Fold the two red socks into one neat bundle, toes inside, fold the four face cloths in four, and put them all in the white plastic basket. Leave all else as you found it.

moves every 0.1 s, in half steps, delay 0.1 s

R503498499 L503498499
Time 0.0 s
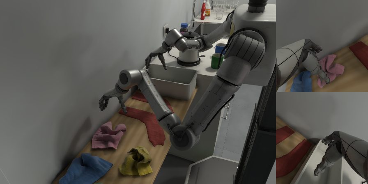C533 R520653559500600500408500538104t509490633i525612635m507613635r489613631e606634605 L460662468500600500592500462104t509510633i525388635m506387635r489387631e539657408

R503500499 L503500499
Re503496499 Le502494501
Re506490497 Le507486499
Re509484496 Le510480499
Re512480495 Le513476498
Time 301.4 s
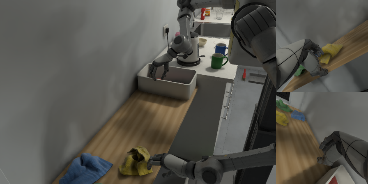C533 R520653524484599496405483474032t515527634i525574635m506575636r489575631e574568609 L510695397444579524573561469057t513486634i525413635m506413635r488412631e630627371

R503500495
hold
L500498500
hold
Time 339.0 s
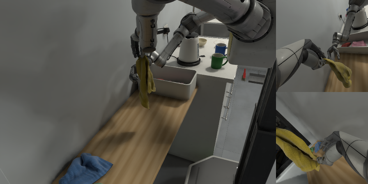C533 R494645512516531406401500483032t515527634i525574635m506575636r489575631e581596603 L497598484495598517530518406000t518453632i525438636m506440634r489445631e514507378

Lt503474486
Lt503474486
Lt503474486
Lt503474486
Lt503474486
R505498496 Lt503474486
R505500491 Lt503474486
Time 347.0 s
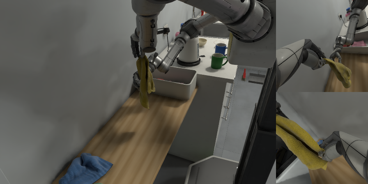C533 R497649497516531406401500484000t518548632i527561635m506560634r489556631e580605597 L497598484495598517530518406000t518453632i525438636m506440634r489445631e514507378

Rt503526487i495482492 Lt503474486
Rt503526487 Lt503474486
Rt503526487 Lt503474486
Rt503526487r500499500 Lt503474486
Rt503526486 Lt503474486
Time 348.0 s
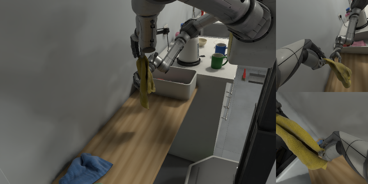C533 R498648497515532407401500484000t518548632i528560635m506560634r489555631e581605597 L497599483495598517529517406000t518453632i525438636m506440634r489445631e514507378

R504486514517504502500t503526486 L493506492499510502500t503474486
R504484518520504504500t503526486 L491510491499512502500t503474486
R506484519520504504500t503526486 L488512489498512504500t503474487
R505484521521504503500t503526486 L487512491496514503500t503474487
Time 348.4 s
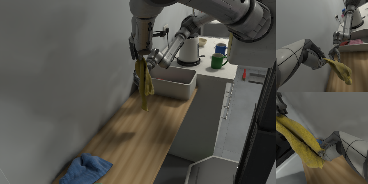C533 R498646501512545412401500487000t518548632i528560635m506560634r489555631e581598602 L494601481495599515520516403000t518453632i525438636m506440634r489445631e513509377

R506482519521502503500t503526486 L487512491496514503500t503474486
R504482518523502504500t503526486 L487514491498514504500t503473486
R505484516521504503500t503526486 L487516491498514504500t503473486
R502484517521504503500t503526486 L487514491499514502500t503473486
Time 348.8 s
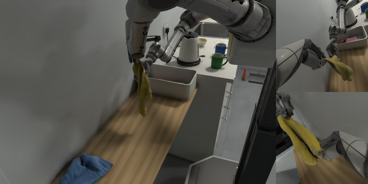C533 R498644505509559420401500489000t518548632i528560635m506560634r489555631e579589607 L491605479494599514510515402000t518453632i525438636m506441634r489445631e512511376

R503482515521504503500t503526486 L487514491499514502500t503473486
R503482515521504503500t503526486 L488516493498514504500t503473486
R501484514522504501500t503526486 L487518495498514504500t503473486
R501484514522504501500t503526486 L489516496498514504500t503473486
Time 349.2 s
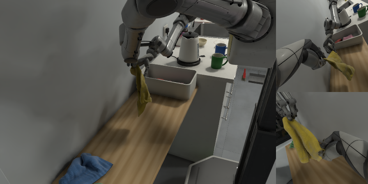C533 R498641509505571430400500493000t518549632i528560635m506560634r489555631e576578609 L488608478494599514499514401000t518453632i525438636m506441634r489445631e510515376

R502484513522504501500t503526486 L489516496500516504500t503473486
R502484513522504501500t503526486 L489518496501516503500t503473486
R500484512522504501500t503526486e469438490 L486520497499516502500t503473486
R499484511522506501500t503526486 L488520498498514504500t503474486
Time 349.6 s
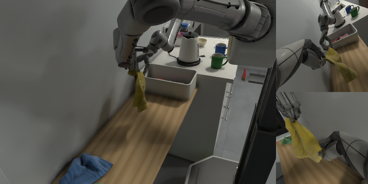C533 R498638512503581442400500496000t518549632i528560635m506560634r489555631e572567608 L484613477494599514487513402000t518453632i525438636m506441634r489445631e508519377

R499484511522506501500t503526486 L488520498500514504500t503474486
R501484510523504499500t503526486 L488520498500516504500t503473486
R500486512523504499500t503526486 L485522499500516504500t503473486
R499486511522506501500t503526486 L487524499500516504500t503473486
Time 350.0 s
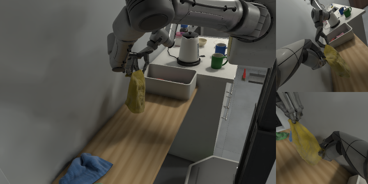C533 R497636515501590456400501500000t518549632i528560635m506560634r489555631e567556606 L481617476492599515476512404000t518453632i525438636m506441634r489445631e505524379

R499486511522506501500t503526486 L487524499500516504500t503474486
R500484509523506499500t503526486 L486524501500516504500t503474486
R498484508522506498500t503526486 L486524501500516504500t503474486
R498486508522506498500t503526486e471452466 L487526499500518504500t503474486
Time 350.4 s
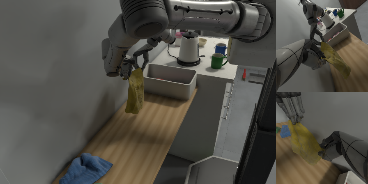C533 R496634517499595470400501505000t518549632i528560635m506560634r489555631e562546601 L477623476491598516464512407000t518453632i525438636m506441634r489445631e502529382

R495486509523506499500t503526486e470450463 L486526501500518504500t503474486
R496486507521506500500t503525486e474456465 L487524502500516504500t503474487
R497488505519506499500t503525486 L487522502500514504500t503474487
R500492504514504499500t503525487 L492518502500510504500t503474486
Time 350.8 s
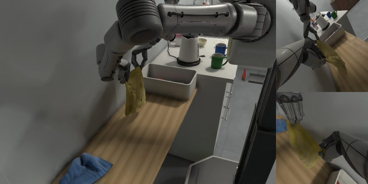C533 R494631519499599484400500509000t518549632i528560635m506560634r489555631e556538594 L474629476491598517453511412000t518453632i524438636m506441634r489445631e499533385

R500492504512504500500t503525487 L495512504501508503500t503474486
R503494504507502499500t503525487 Lt503474486
Rt503525487 L504500502t503474486
Rt503526487 Lt503474486
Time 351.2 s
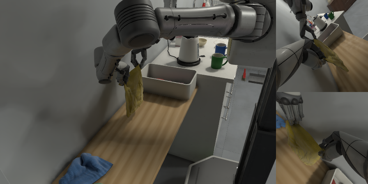C533 R494631520499599490401500511000t518549632i528560635m506560634r489555631e555535591 L473631477490598518450511414000t518453632i524438636m506441634r489445631e499535386

Rt503526487 Lt503474487
Rt503526487 Lt503474487
Rt503525486 Lt503474486
Rt503525486m499490496 Lt503474486
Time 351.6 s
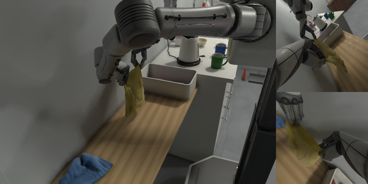C533 R494631520499599490401500511000t518549632i528560635m506560634r489555631e555535591 L473631477490598518450510414000t518453632i524438636m506441634r489445631e499535386

Rt503525486 Lt503474486
Rt503525487 Lt503474486
Rt503526487 Lt503474486
Rt503526487 Lt503474486
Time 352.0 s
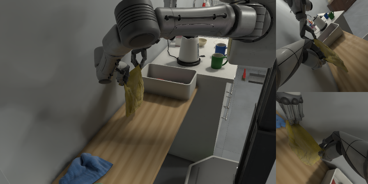C533 R494631520499599490401500511000t518549632i528560635m505559635r489555631e555535591 L473631477490598518450510414000t518453632i524438636m506441634r489445631e499535386

Rt503526487 Lt503474487
Rt503526486 Lt503474487
Rt503526486 Lt503474486
Rt503526486 Lt503474486
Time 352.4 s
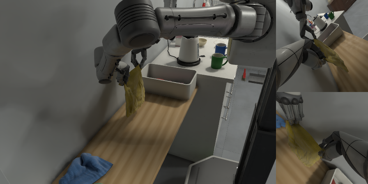C533 R494631520499599490401500511000t518549632i528560635m505560635r489555631e555535591 L473631477490598518450510414000t518453632i524438636m506441634r489445631e499535386

Rt503526486 Lt503474486
Rt503526486 Lt503474486
Rt503526486 Lt503474486
Rt503526486 Lt503474486
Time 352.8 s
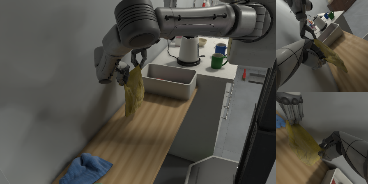C533 R494631520499599490401500511000t518549632i528560635m505560635r489555631e555535591 L473631477490598518450510414000t518453632i524438636m506441634r489445631e499535386

Rt503526486 Lt503474487
Rt503526486 Lt503474487
Rt503526486 Lt503474486
R502502501t503526486 L502502501t503474486
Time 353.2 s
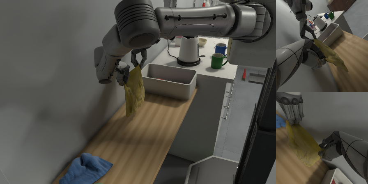C533 R494631520499599490401500511000t518549632i528560635m505560635r489555631e555535591 L473631477490598518450510414000t518453632i524438636m506441634r489445631e499535386

R501508503t503526486 L499508502t503474486
R497516505t503526486 L495516504t503474486
R496524507t503526486 L493522505t503474486
R496530507499500502500t503526486 L494528503t503474486
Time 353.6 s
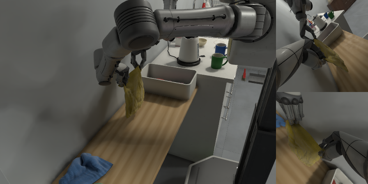C533 R493634521499599490401500511000t518549632i528560635m505560635r489555631e554538591 L471634477490598518450511414000t518453632i524438636m506441634r489445631e497538388

R499532506t503526486 L497532501499502502500t503474486
R504532502t503526486e495530497 L502532501t503474486
R507530499t503526486e495526497 L505530498t503474487
R513530498t503526486e497528501 L510528494t503474487
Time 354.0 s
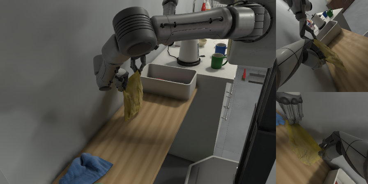C533 R493641521499599490401500511000t518549632i528561635m505560635r489555631e553544592 L471641477490598517449510414000t518453632i524438636m506441634r489445631e496543389

R518528496t503526486e498532499 L518528492t503474486
R524528493t503526486e497528501 L524528490t503474486
R528526490t503526486 L526526489t503474486
R531528490t503526486 L529526489t503474487
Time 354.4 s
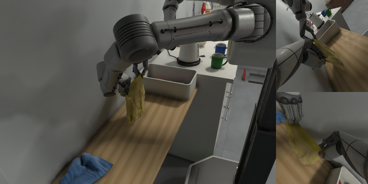C533 R497647519499599490401500511000t518549632i528561635m505560635r489555631e553550591 L474647475490598517449510414000t518453632i524438636m506441634r489445631e497547387

R529526489t503526486 L527524488t503474487
R528524490t503526486 L527522488t503474486
R528522490t503526486 L527522488t503474486
R528522490t503526486 L527522488t503474486
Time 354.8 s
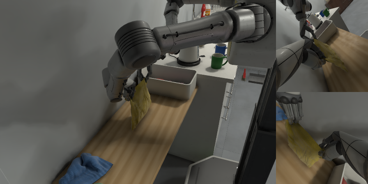C533 R502653517499599490401500511000t518549632i528561635m505560635r489555631e553556591 L480653473490598517449510414000t518453632i524438636m506441634r489445631e498550384

R529522489t503526486e498524495 L529520489t503474486
R529520489t503526486e498522495 L529520489t503474487
R532518488t503526486e498520495 L530520487t503474487
R532520488t503526486 L532520488t503474486
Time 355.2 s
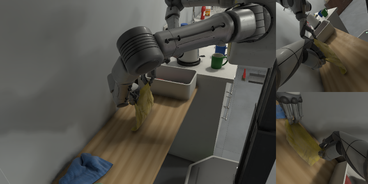C533 R508657514499599490401500511000t518549632i528561635m505560635r489555631e553561590 L485658470490598517449510414000t518453632i524437636m506441634r489445631e500553381

R531520490t503526486 L530518487t503474486
R531522490t503526486 L530520487t503474486
R529520489t503526486 L529520489t503474486
R529520489t503526486 L529520489t503474486
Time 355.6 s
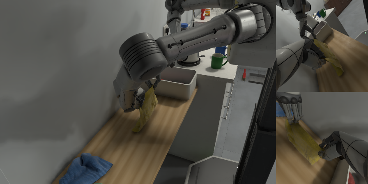C533 R513662511499599490401500511000t518549632i528561635m505560635r489555631e553567589 L491662467490598517449510414000t518453632i524437636m506441634r489445631e501557378

R529520489t503526486e499522493 L529520489t503474486
R529522489t503526486e499522493 L529520489t503474487
R529522489t503526486e500526491 L527522488t503474487
R529522489t503526486e503526495 L527520488t503474486
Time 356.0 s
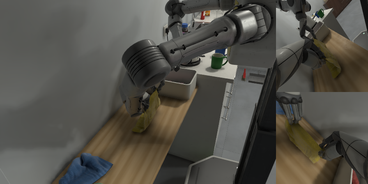C533 R519667509499599490401500511000t518549632i528561635m505560635r489555631e553573587 L496667464490598517449510414000t518453632i524437636m506441634r489445631e503560375

R529520489t503526486e504528493 L530520487t503474486i497521491
R528520490t503526486e504526493 L527520488t503474486
R525518491t503526486e502522492 L526520489t503474486
R520514493t503526486e501518494 L520514493t503474486
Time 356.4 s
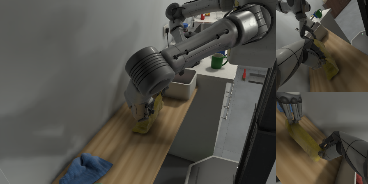C533 R524671506499599490401500511000t518549632i528561635m505560635r489555631e554578586 L502671462490598517449510414000t518453632i525437636m506441634r489445631e505564373

R516512495t503526486e502514496 L515510494t503474486
R513506498t503526486 L511506497t503474486
R507502499t503526486 Lt503474486
Rt503526486 Lt503474486
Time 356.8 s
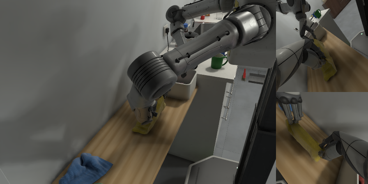C533 R526673505499599490401500511000t518549632i528561635m505560635r489555631e554581585 L504673461490598517449510414000t518453632i525437636m506441634r489445631e506566372

Rt503526486 Lt503474486
Rt503526486 Lt503474486
Rt503526486 Lt503474486
R501500503t503526486 L502500501t503474486
R500506504498500499500t503526486 L502506501498498499500t503474486
R496512507499502497500t503526486 L501512503t503474486
R492516507499502497500t503526486 L498516504499498497500t503474486
